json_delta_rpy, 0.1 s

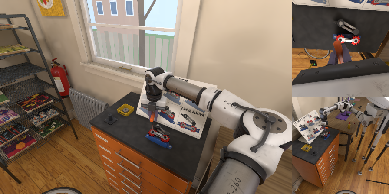R 743 -116 149, 1 0 -100, -38 -92 0, 15. Base. Head -8 33. Camera 259 -12 594, 83 -12 -55, -14 -99 0

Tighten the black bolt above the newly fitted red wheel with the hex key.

{"arm": {"position": {"x": -0.5, "y": 0.5, "z": 0.5}, "rotation": {"roll": 0.1, "pitch": -0.1, "yaw": 12.3}, "grip": 0.00}}
